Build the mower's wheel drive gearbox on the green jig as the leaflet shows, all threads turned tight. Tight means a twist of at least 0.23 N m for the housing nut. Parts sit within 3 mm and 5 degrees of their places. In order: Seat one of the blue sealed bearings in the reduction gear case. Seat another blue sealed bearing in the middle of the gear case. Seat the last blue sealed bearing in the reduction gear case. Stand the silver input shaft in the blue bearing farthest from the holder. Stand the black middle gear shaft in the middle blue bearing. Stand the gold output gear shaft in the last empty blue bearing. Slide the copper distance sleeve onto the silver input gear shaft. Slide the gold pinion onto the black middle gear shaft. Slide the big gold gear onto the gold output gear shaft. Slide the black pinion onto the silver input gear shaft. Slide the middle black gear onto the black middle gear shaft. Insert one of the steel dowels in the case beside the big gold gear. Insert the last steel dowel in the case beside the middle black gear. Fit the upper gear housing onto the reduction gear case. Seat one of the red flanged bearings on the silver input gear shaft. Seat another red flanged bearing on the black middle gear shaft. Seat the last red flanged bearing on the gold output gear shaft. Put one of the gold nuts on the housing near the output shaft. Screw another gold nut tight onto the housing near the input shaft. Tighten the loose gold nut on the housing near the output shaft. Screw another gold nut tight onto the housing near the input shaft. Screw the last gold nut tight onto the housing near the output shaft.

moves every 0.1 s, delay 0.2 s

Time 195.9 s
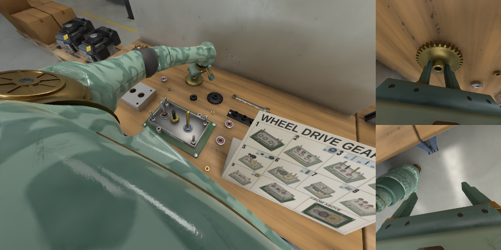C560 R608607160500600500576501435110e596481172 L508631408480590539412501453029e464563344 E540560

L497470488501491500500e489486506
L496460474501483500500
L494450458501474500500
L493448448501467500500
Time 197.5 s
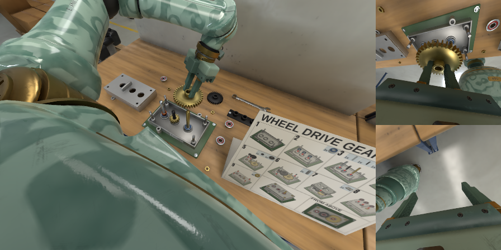C560 R608606160499600500576501435110e596481172 L499587329465590476555499417029e448524349 E540560

L500502492500496501500e500507501
L500499497500498500500e500501500
Le499499500
hold
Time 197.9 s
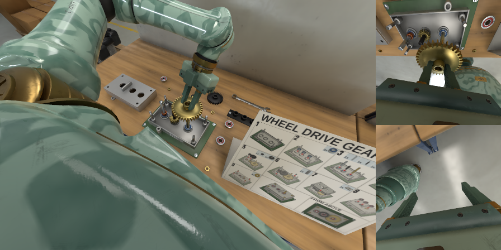C560 R608607160499600500576501435110e596481172 L498589319468590470568500427029e447526349 E540560

hold
L502500499499495501500
L503503499499491501500
L502505499
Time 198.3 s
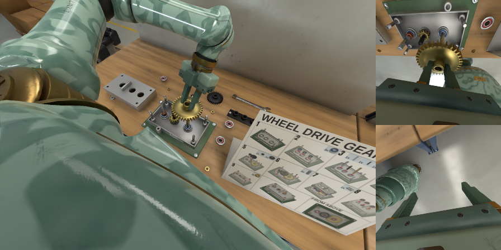C560 R608606160500600500576501435110e596480172 L498588319469590470568499427029e446526349 E540560

L501504500
L500504499
L500504499
hold
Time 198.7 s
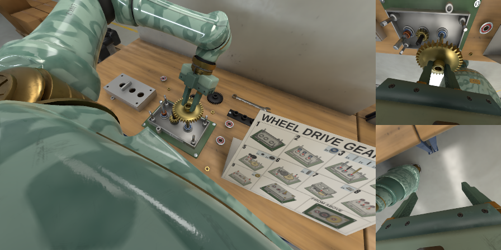C560 R608606160500600500576501435110e596481172 L499591319471590467574499433029e446527349 E540560

L500498500
L500497500
hold
hold
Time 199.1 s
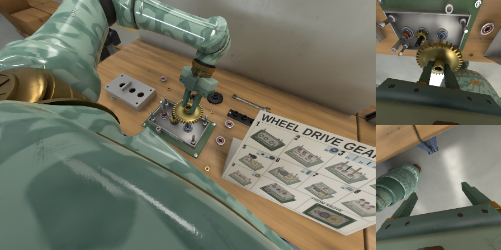C560 R608606160500600500576501435110e596481173 L499593319471590467574499433029e446529349 E540560

hold
hold
L499497499
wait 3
L501503499
L501510499
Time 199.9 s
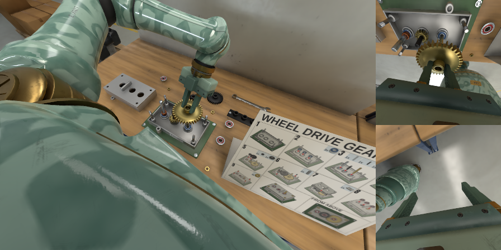C560 R608606160500600500576501435110e596481173 L499593318471590467574499433029e446529349 E540560

L500520499
L500527499
L500532499
L500532499499499500500
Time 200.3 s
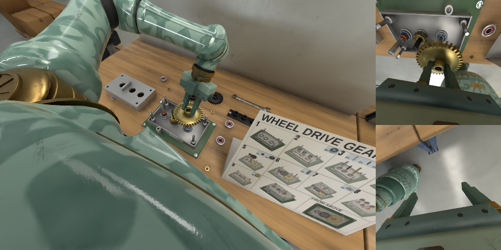C560 R608606160499600500576501435110e596481173 L499598318471590467574499433029e447532350 E540560

L500528499
L500523498
L500517498
L500510498
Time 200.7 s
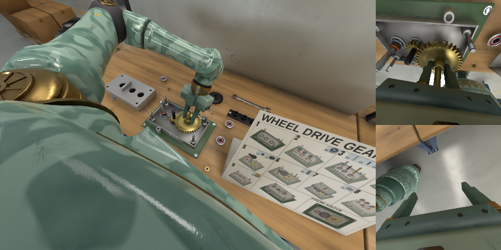C560 R608606160499600500576501435110e596481172 L499612318471590467574499433029e448540350 E540560

L500503498
L500499498
hold
hold
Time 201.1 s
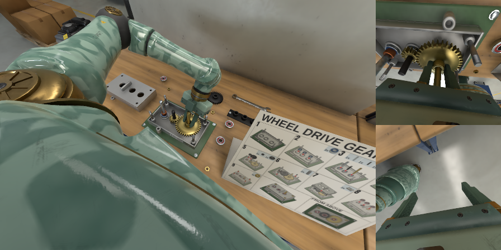C560 R608606160500600500576501435110e596481172 L499618318471590468574500433029e449543350 E540560

L500501498
L500504498
L500505498
L500504498
L500502498
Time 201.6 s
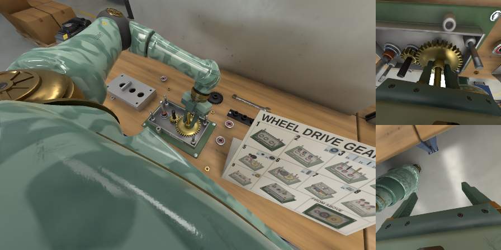C560 R608606160500600500576501435110e596481172 L499620318471590468574500433029e449544349 E540560

hold
hold
hold
L500501497499500500511
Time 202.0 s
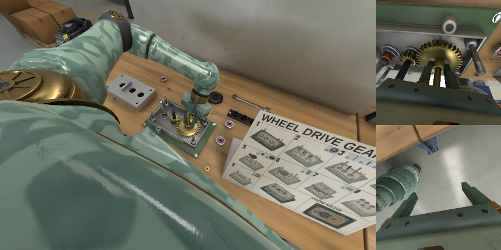C560 R608606160500600500576501435110e596481173 L499621319471590468574500433029e450545349 E540560

hold
hold
hold
hold
hold
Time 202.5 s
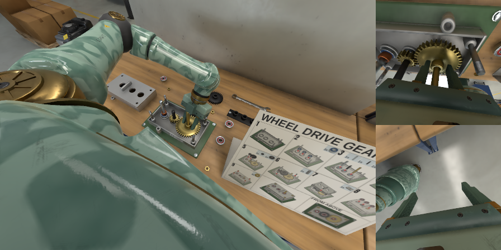C560 R608606160499600500576501435110e596481173 L499622318471590467574499433040e450546350 E540560

hold
L500493500
L500484501
L504471507503501498500
L510462516505501496518
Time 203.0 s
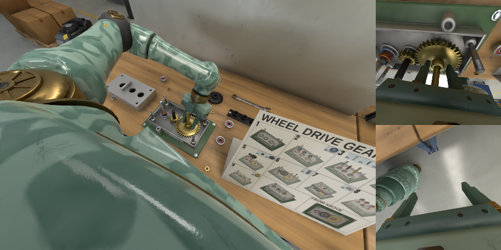C560 R608606160499600500576501435110e596481173 L499620318471590467574499433040e450545350 E540560

L522463532507502494500
L530471547509503492500
L529487559511503490500
L520505564511503489500
